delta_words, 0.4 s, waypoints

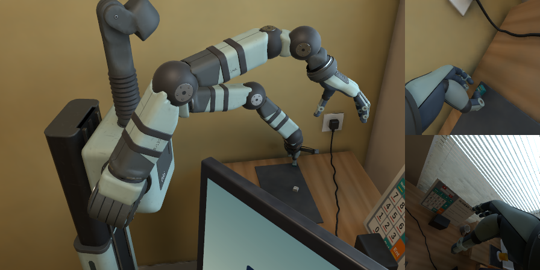R 291 501 801, 0 100 0, 99 0 -16, 81, tips 13 -10 103, 18 89 104, 3 90 105, -11 90 102. L 321 1035 1307, 2 100 0, -20 0 -98, 11, tips 14 -22 90, 15 -56 91, 5 -36 63, -8 -34 56. Base. Camera 1065, -3 56 83, 100 6 0

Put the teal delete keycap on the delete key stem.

R right 0 L down 21 away 3 cw 1 close 1t500500500i500500500m500500500r500500500
